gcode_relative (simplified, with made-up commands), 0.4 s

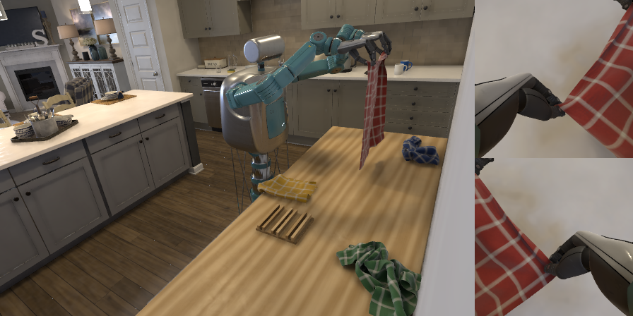R 630 -122 1392, 64 0 -77, 74 25 62, 0, tips 18 42 125, 20 53 126, 5 49 126. L 630 154 1389, 64 1 -77, -74 24 -62, 0, tips 18 -38 126, 22 -52 126, 5 -47 126. Base. Camera 928 -1404 1616, -56 71 -43, 81 58 -11

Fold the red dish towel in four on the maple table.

G4 P0
